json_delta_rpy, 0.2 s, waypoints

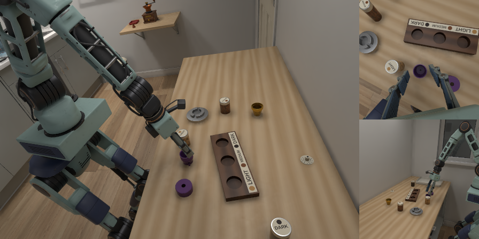R 450 66 82, 20 23 -95, 76 -64 0, 64. Base. Camera 726 -415 630, -38 69 -61, 92 33 -20

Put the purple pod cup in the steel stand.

{"arm": {"position": {"x": 0.2, "y": -0.5, "z": -18.1}, "rotation": {"roll": 1.2, "pitch": -0.7, "yaw": 0.0}}, "base": {"forward": -0.2, "left": 0.2, "turn_left": 0.0}}
